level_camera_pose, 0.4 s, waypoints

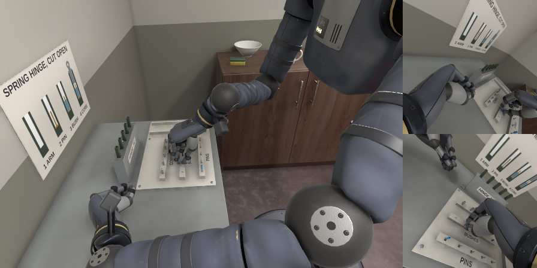R -70 472 538, -9 100 0, -100 -9 -4, 0, tips 15 40 125, 16 57 126, 6 44 72, -10 40 65, -22 39 58. L -184 432 396, 31 34 89, 94 0 -33, 0, tips 14 -39 123, 21 -48 125, 4 -49 125, -12 -51 122, -28 -53 110. Base. Camera 499, -2 58 81, 100 3 0
R482618385491600500400491496000t500500500i500500500m500500500r500500500l500500500 L454608349531534589594500467000t500500500i500500500m500500500r500500500l500500500 B500500500

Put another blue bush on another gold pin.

R484616384t500502500i500498499 Lt501497500i501498500m500500499
